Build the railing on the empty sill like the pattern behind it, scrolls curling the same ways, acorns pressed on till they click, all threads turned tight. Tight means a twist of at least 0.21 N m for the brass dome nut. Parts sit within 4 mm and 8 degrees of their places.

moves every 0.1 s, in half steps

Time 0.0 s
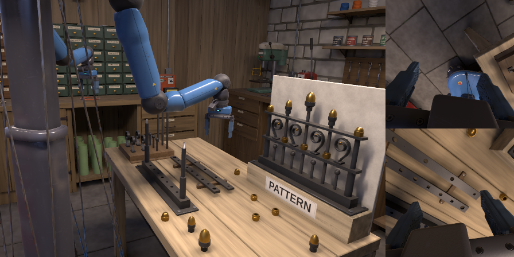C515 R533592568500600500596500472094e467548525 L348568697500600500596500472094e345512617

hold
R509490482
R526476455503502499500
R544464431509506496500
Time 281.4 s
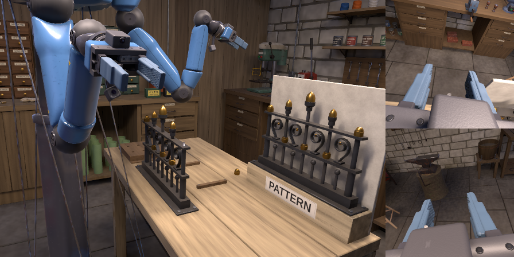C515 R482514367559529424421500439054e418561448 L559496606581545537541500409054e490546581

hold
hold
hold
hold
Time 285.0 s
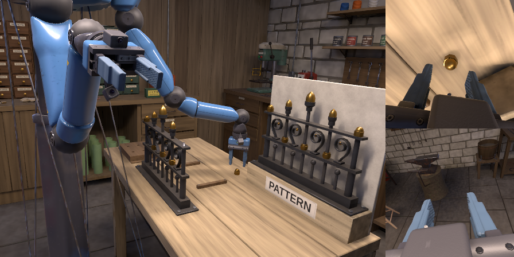C515 R482514367559529424421500439054e418561448 L559632585500600500596500472054e483551576

L501528503500506500500
L503552504500512500500
L503552504
L502538501
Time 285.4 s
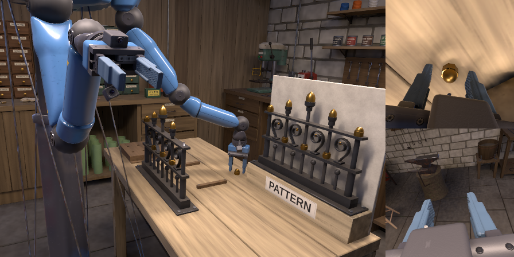C515 R482514367559529424421500439054e418561448 L559642585499600500594501467054e488548577

L500520500
L500506500
hold
hold
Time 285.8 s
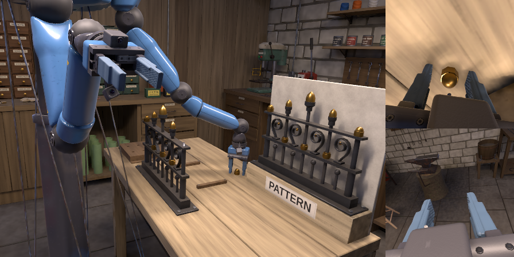C515 R482514367559529424421500439054e418561448 L559644585500600500594500467054e490547577

L500498500500500500460
L500500500500500500460
L500500500500500500460
L500500500500500500460
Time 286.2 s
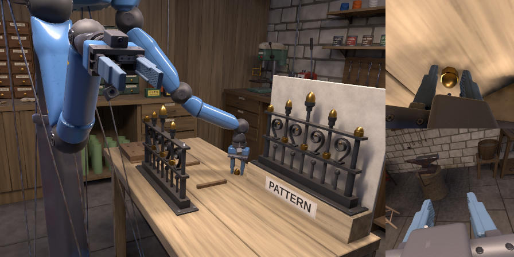C515 R482514367559529424421500439054e418561448 L559644585500600500594500467030e490547577

L500498500500500500463
hold
L500496500
L500484500
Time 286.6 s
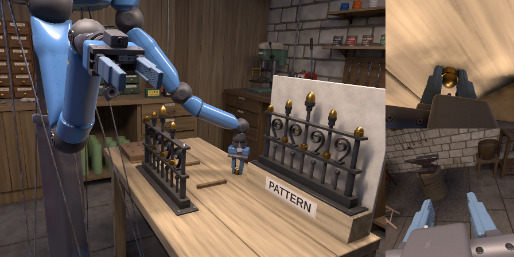C515 R482514367559529424421500439054e418561448 L559643585500600500594500467025e490547577

L500470500
L500468500
L498472499500498500500
L500484500
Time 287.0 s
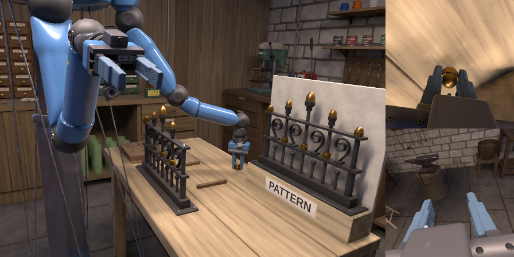C515 R482514367559529424421500439054e418561448 L559637585500600500595500467025e485550576

hold
hold
hold
hold
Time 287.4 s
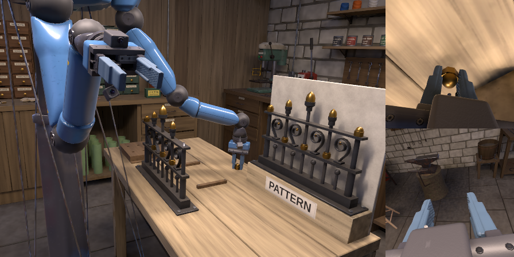C515 R482514367559529424421500439054e418561448 L559637585500600500595500468025e485550576

B497503502
B490509507
B483516512
L496498507 B476522515
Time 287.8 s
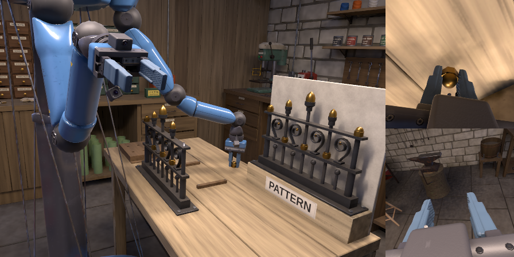C515 R483515373561529426423500437054e417561453 L555637595499600501595501470025e482550582

B471527518
B467531522
B465532524
B463533524
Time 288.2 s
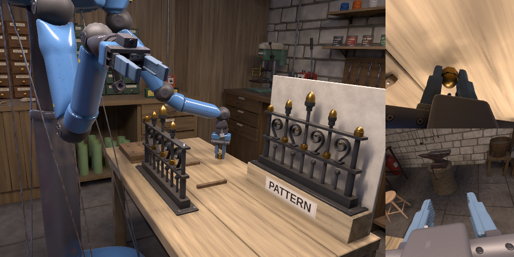C515 R482513399566529430427500432054e412561471 L539637624500600500597500476025e468550604

B463533524
B465532523
B468529522
B472526519
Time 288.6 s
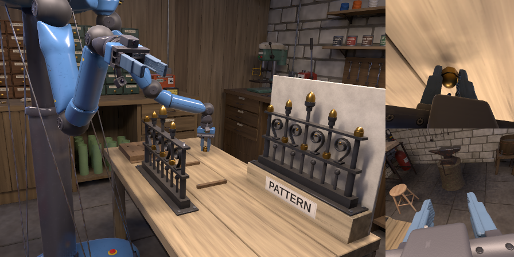C515 R480513422570529435432500427054e405561490 L521637651500600500599500483025e452550627

B476522516
B483516511
B490509507
hold
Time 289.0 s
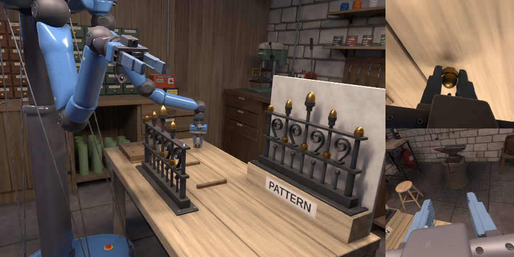C515 R478513433572528437434500425054e401561500 L513637662500600499599500486025e442550638

hold
hold
hold
hold
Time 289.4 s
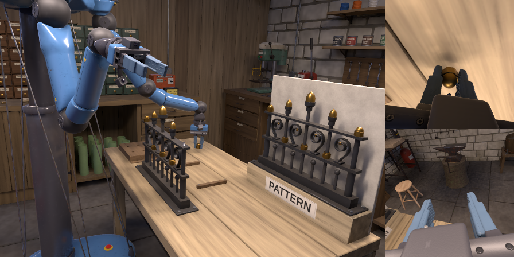C515 R479514431572529437434500425054e401561499 L514637661499600500599501486025e443550638

hold
hold
hold
hold
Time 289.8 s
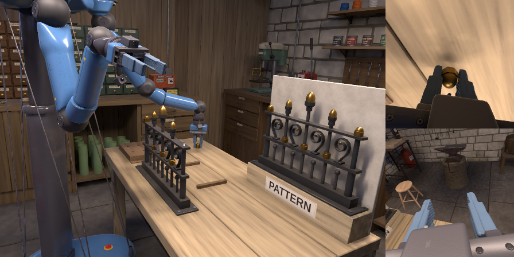C515 R479513432572529437434500425054e401561500 L513637662500600500599500486025e442550638

hold
L496484466
L490470431
L486464408
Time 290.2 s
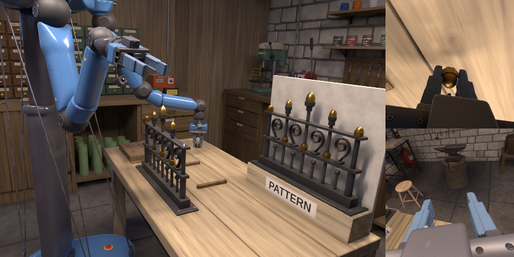C515 R479514432572529437434500425054e401561500 L513634654500600500599500486025e438553634

L485460397500498500500
L489458390
L492458389497496501500
L497458392497490501500
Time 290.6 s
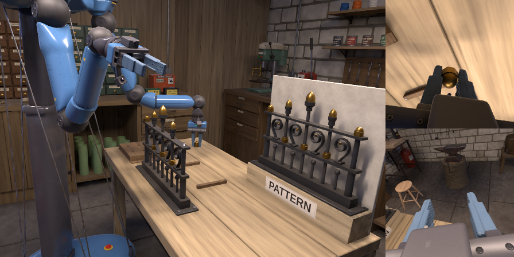C515 R479514432572529437434500425054e401561500 L510624627500600500599500489025e431557625

L499456393497486501500
L500452394497484501500
L500450394498482499500
L499450393500480500500
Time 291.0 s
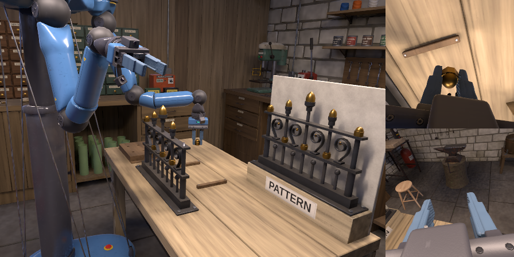C515 R479514432572529437434500425054e401561500 L511613604500600499600500502025e431557618

L494450392500480500500
L491448395497482501500
L488448396497482501500
L486448395500484500500
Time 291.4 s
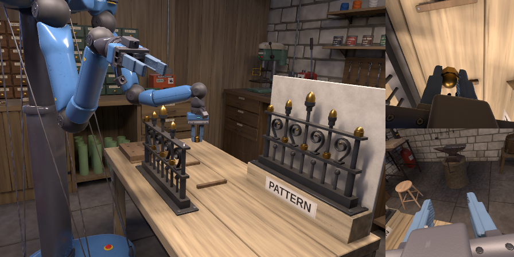C515 R479514432572529437434500425054e401561500 L509602580500600499599500516025e434555610

L485448397500484500500
L485448397500484500500
L483448396500486500500
L482448395499488502500
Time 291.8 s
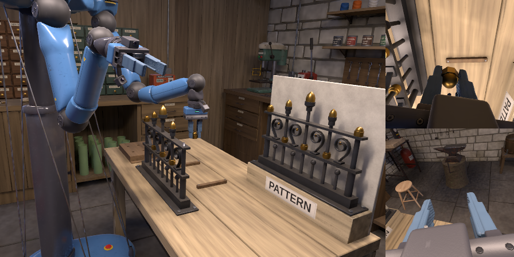C515 R479514432572529437434500425054e401561500 L506591557500600500596500527025e438550599

L481450397499488502500
L481450397500488500500
L481450397500488500500
L479448396500490500500
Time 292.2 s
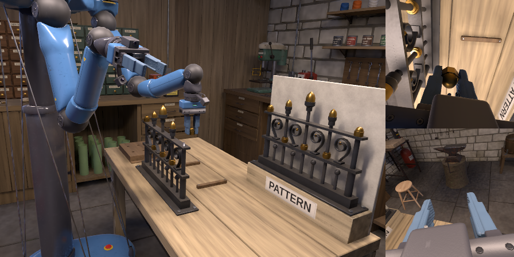C515 R479514432572529437434500425054e401561500 L502580534500600500593500536025e442542585

L478450397498492499500
L479452396
L478454397500498500500
L481464408
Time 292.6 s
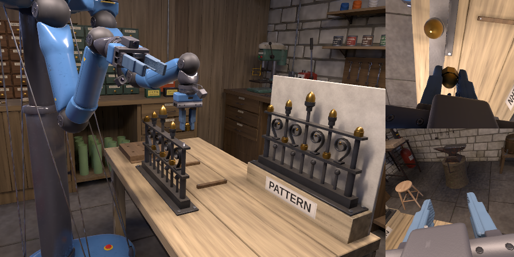C515 R479514432572529437434500425054e401561500 L497570511500600500592500539025e444530571

L485478426
L491502457
L497520485
L498520499
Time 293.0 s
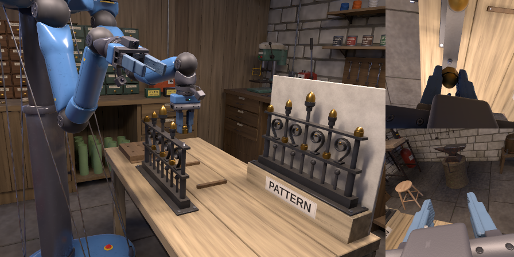C515 R479514432572529437434500425054e401561500 L496571503500600500592500539025e445522564

hold
hold
L500498500
L500500500
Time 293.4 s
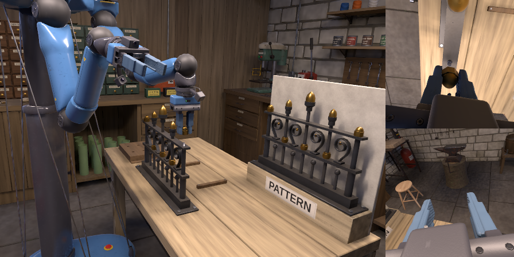C515 R479514432572529437434500425054e401561500 L496572503500600500592500539025e445523564

L500514500
L500530500
L500532500
L500524500
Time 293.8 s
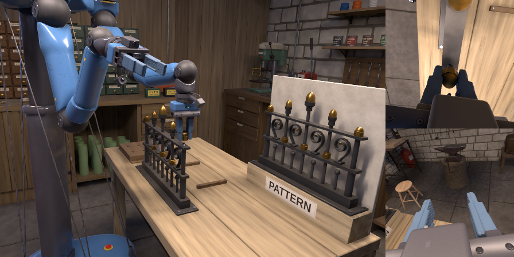C515 R479514432572529437434500425054e401561500 L496578503500600500592500539025e445523564

L498512499
hold
hold
L499498502
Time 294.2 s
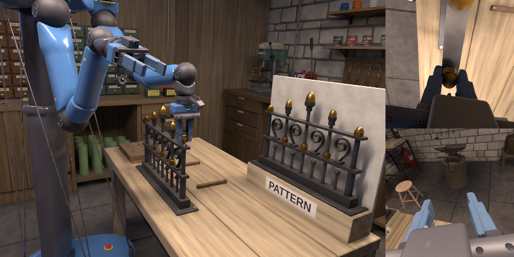C515 R479514432572529437434500425054e401561500 L496579503500600500592500539025e444523564

hold
hold
L502500501
L501502503
